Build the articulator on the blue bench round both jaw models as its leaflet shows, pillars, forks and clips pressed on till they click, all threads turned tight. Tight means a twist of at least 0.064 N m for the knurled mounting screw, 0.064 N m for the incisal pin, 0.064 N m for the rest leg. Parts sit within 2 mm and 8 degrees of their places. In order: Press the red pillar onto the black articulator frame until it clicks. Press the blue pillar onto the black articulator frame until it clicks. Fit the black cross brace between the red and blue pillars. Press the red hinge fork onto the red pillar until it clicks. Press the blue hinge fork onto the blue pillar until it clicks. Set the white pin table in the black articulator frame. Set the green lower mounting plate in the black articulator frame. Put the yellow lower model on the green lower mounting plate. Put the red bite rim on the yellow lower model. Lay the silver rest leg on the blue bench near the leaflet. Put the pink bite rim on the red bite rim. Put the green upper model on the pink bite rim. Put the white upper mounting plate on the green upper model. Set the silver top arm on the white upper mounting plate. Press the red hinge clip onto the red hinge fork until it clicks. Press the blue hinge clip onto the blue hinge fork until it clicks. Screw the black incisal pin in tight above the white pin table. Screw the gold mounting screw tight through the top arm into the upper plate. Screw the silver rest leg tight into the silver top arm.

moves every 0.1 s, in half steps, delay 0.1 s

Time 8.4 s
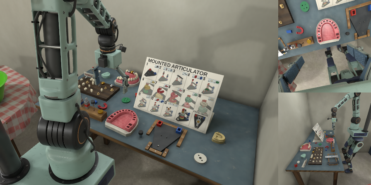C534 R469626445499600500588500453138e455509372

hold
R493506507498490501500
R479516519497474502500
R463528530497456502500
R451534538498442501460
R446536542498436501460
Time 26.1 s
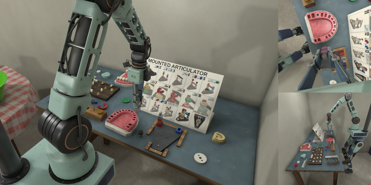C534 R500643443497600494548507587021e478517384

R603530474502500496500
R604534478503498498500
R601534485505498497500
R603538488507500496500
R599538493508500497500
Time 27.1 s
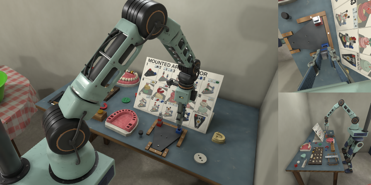C534 R551660434499600501547500588021e504533385

hold
R500500500
hold
R500500500
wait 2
R499504503
R499508503
R501510502
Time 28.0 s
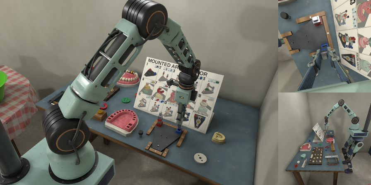C534 R551660434499600501547499588021e505533386

R500510500
R500510500
R500510500
R500508500
R500508500
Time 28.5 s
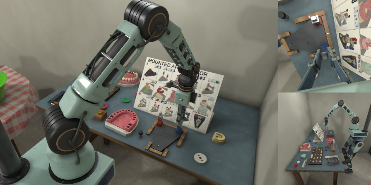C534 R551663434499600501547500588021e506534387

R500510500
R500510500
R500506500
hold
hold
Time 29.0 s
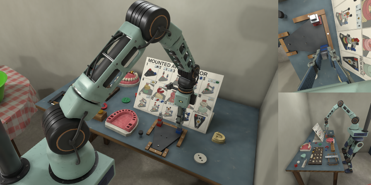C534 R551666434499600501547500588021e507536387

R500504500
R500508500
R500508500
R500508500
R500514500
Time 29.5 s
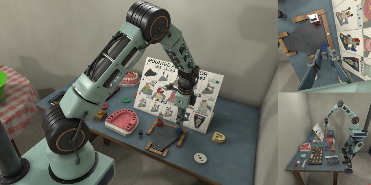C534 R551666434499600501547499588021e507536387

R500518500
R500522500
R498524501
hold
hold
R500512500
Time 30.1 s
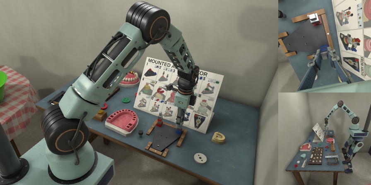C534 R551667434499600501547499588021e507537388

R500500500e491494504
R500498500e491494504
Re496498501
hold
hold
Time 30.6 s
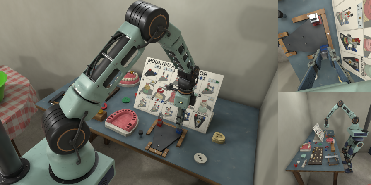C534 R551667434499600501547499588021e506536388

hold
R498498501500500500513
hold
hold
hold
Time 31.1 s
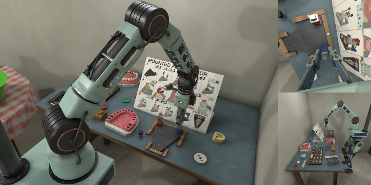C534 R550666435499600501547499588032e506536388

hold
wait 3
R502474499
R500448500
R497436499
R492440498500502500500
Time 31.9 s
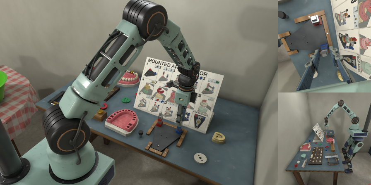C534 R551661434499600501547499588034e504533387

R469460494500512500500
R441480492500522500509
R414494488499530498500
R399502487499536498500
R390508488500538500500
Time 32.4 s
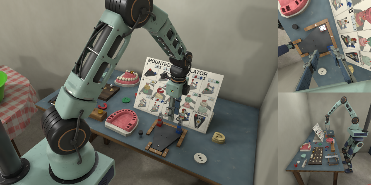C534 R539652433500600501560499580043e493524383

R392514491501536502500
R394520497499536503500
R393526500498538501500
R397528502498536501500
R400528503499534503500
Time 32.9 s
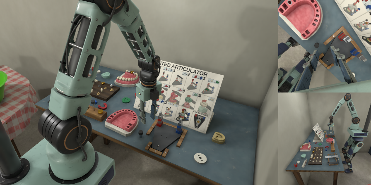C534 R509656430501600501584498554043e477517384

R422522502501530502500
R443518502501522502500
R470510501
R491502501499502503500
hold
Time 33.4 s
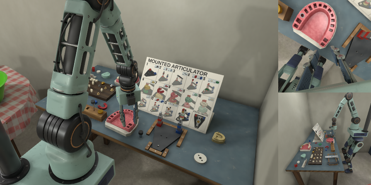C534 R490662431501600501594499533043e470517388

hold
hold
B501502500
B503505500
B505509500
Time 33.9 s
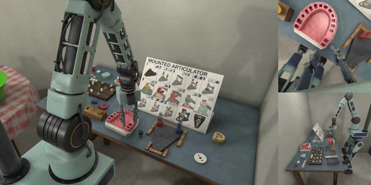C534 R490661431500600501594500533043e470517388

B506513500
B508516500
B510519500
B512523499
B513526499
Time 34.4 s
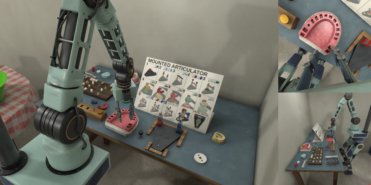C534 R485661438500600501594500533043e465517395

B514528500
B515530500
B517532500
B518534500
B519536499
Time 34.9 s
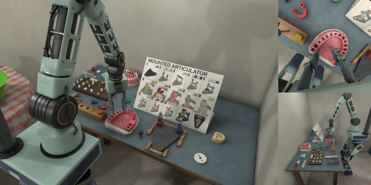C534 R474661454500600501594500533043e455517409

B519537499
B519538500
B519539500
B519538499
B519537499
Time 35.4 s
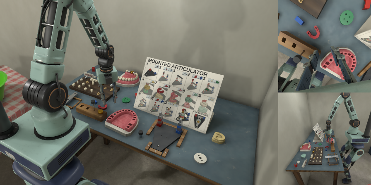C534 R460661474500600500594500533043e442517429

B519537500
B519536500
B518534500
B516532499
B515531499
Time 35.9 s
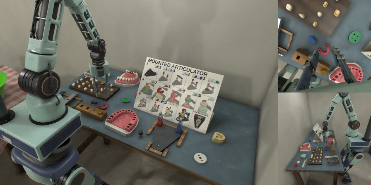C534 R448661492500600500595500533043e430517447

B514528500
B514526500
B512522500
B510519500
B508516500
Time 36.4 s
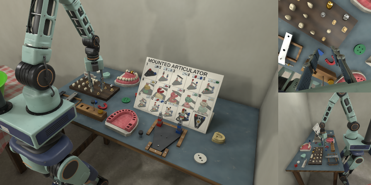C534 R439661505500600500595500532043e420517461

B506513500
B505510500
B503506500
hold
hold
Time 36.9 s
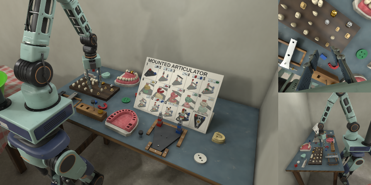C534 R436662510500600500595500532043e416517467

hold
hold
R496500501500502500500
R473500499497510499500
R444500497497518499500
